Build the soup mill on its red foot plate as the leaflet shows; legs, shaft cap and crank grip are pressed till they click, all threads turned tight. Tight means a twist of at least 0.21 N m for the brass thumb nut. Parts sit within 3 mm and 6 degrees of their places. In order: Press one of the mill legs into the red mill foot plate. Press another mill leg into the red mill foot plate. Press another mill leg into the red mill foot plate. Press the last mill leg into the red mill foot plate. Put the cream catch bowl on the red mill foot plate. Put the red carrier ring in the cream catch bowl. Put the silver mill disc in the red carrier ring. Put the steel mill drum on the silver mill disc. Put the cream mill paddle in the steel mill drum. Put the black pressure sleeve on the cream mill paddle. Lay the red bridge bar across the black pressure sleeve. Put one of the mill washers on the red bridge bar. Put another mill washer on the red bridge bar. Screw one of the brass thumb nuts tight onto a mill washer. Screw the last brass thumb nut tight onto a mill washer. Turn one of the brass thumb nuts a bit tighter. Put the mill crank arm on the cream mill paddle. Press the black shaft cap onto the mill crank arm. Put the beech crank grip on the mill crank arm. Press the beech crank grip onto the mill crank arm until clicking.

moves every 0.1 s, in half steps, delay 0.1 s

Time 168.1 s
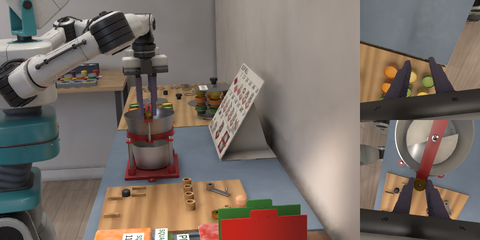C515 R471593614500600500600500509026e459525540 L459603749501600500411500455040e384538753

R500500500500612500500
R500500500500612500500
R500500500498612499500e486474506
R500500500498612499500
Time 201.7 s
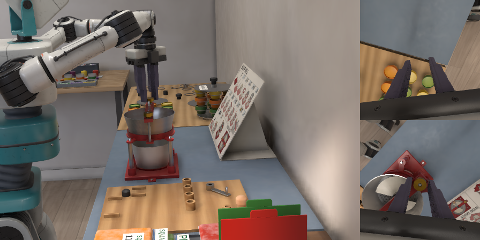C515 R470593663500600500568500574036e461527589 L459603749501600500411500455040e384537753

R500500500500388500500
R500500500498390499500
R500500500498390499500e503510504
R500500500500388500500
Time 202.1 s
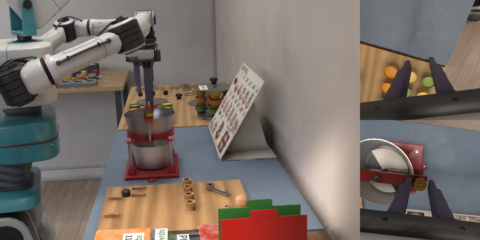C515 R470593663500600500489500599036e462532589 L459603749501600500411500455040e384537753

R500500500500406500464
R500502500500450500500
hold
R500500500500498500500
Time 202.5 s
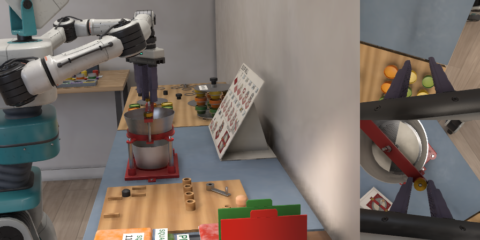C515 R470593663500600500431500573026e463534589 L459603749501600500411501455040e384537753

R500500500500518500500
R500500500500562500500
R500500500500598500500e493482501
R500500500500610500500
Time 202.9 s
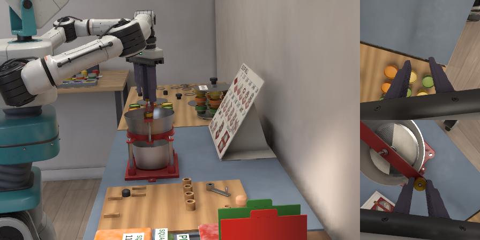C515 R470593663500600500457500590026e462532589 L459603749501600500411500455040e384538753

R498500499500612500500
R500500500500612500500
R500500500500612500500
R500500500500612500500
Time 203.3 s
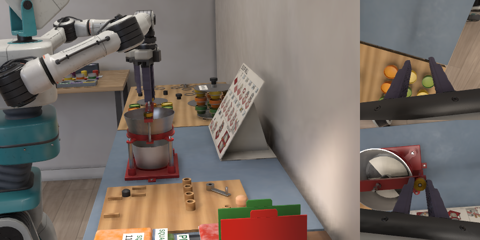C515 R470593663501600500530500596026e461529589 L459603749501600500411500455040e384538753

R500500500500612500500e491478500
R500500500500612500500
R500500500500612500500
R500500500500612500500
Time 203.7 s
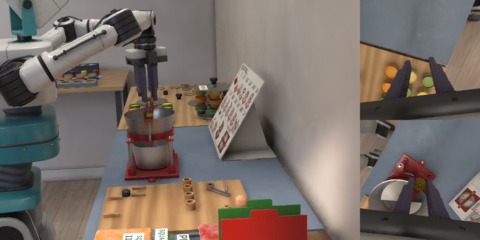C515 R470593663500600500595500530026e459524589 L459602749501600500411501455040e384537753

R500500500500612500500
R500500500500612500500e485476504
R500500500500612500500
R500500500500612500500
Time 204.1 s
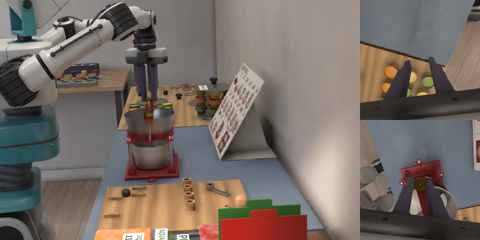C515 R470593663500600500585500448026e456520590 L459603749501600500411500455040e384538753

R500500500500612500500
R500500500500612500500
R500500500500612500500e479474507
R500500500500612500500
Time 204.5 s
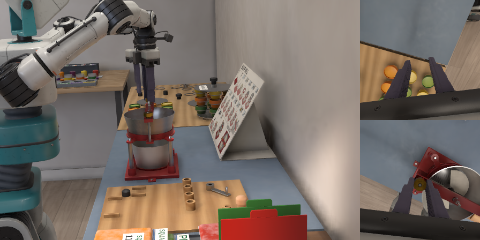C515 R470593663500600500516500401026e453515591 L459603749501600500411500455040e384538753

R500500500500610500500
R500500500498610499500
R500500500498594499500
R500500500498552499500
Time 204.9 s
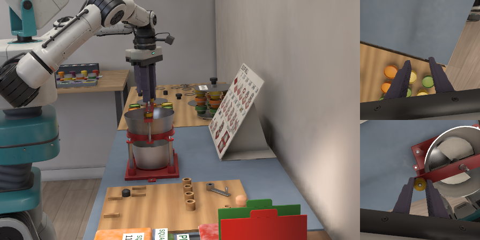C515 R470593663500600500445500416026e449511592 L459603749501600500411500455040e384538753

hold
hold
R501500498500500500510
hold
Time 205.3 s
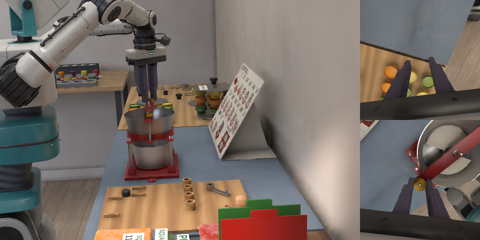C515 R470593663500600500427500431026e448510593 L459603749501600500411500455040e384538753

hold
R500500500
R500500500500496500500
R499500502500460500500
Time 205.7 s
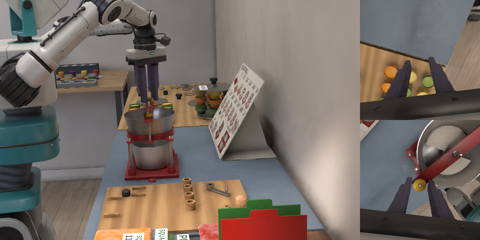C515 R470593663500600500427500431036e448510593 L459603748501600500411500455040e384538753

R500500500500416500500
R500500500500394500500
R500500500500388500500e518518491
R500500500500388500500
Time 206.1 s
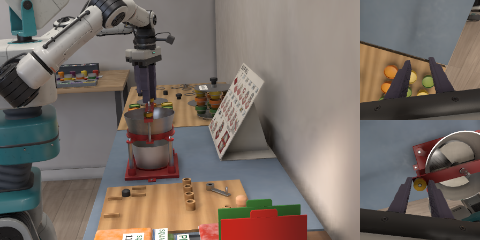C515 R470593663500600500472500404036e451513592 L459603749501600500411500455040e384538753

R500500500500388500500
R500502500500388500500
R501500498500390500500
R500500500500390500500
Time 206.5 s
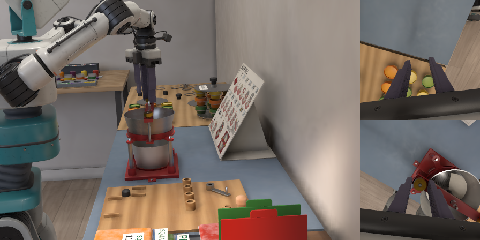C515 R470593663500600500555500416036e455518590 L459603749501600500411501455040e384538753

R500500500500388500500
R500500500500388500500e511516496
R500500500500388500500
R500502500500388500500
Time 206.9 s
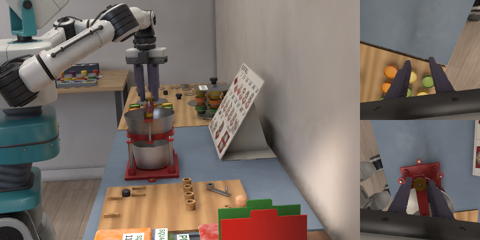C515 R470593663500600500599500486036e458523589 L459603749501600500411500455040e384537753

R500502500499388502500
R500500500499388502500
R499500502500388500500
R500500500500388500500e504510502
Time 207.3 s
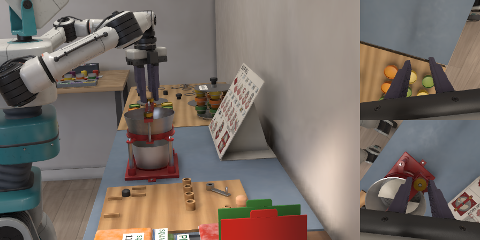C515 R470593663500600500575500566036e461528589 L459603749501600500411500455040e384537753

R500500500500388500500
R500500500500390500500
R500500500500390500500
R500500500500388500500
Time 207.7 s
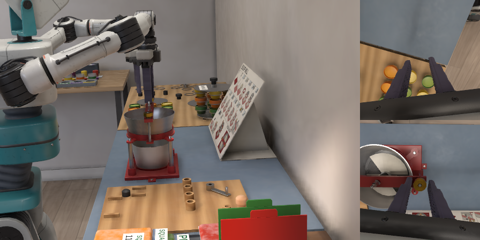C515 R470593663500600500500500600036e462531589 L459603749501600500411500455040e384537753

R500500500500390500464
R500500500500426500500
R501500498498472499500
hold
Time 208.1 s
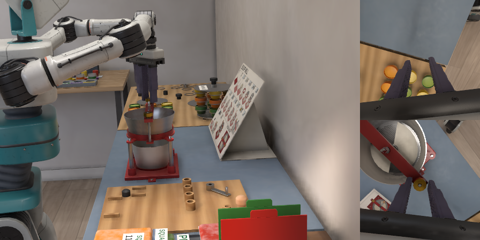C515 R470593663500600500432500574036e463534589 L459603749501600500411500455040e384537753

R499500502500500500500
hold
R500500500500504500500
R500500500500538500500
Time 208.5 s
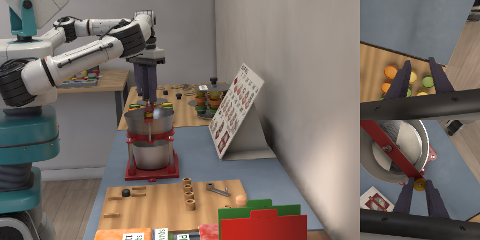C515 R470593663500600500431500572026e463534589 L459603748501600500411501455040e384537753

R500500500500584500500e495484497
R500500500500608500500
R500500500500612500500
R500500500500612500500
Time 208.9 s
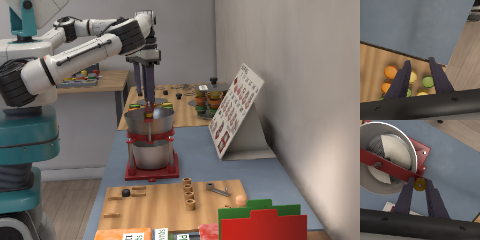C515 R470593663500600500487500599026e462531589 L459603749501600500411500455040e384538753

R500500500500612500500
R500500500500610500500
R500500500500612500500e491478500
R500500500500612500500
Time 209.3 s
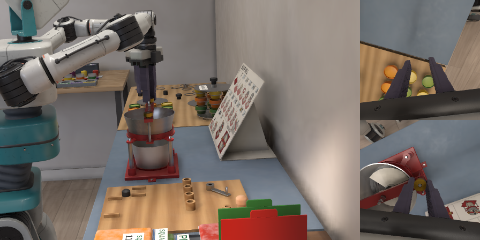C515 R470593663500600500558500582026e461529589 L459603749501600500411500455040e384538753

R500500500500612500500
R500500500498612499500
R500500500498612499500
R500500500500612500500
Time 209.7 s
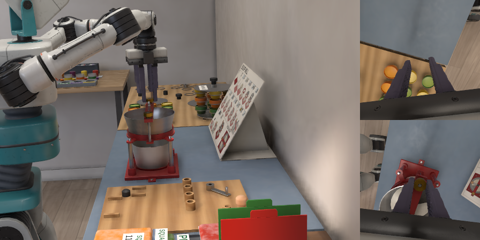C515 R470593663500600500600500509026e459524589 L459603749501600500411501455040e384538753

R498500499500612500500e485474504
R498500499498612499500
R498500499498612499500
R500500500498612499500
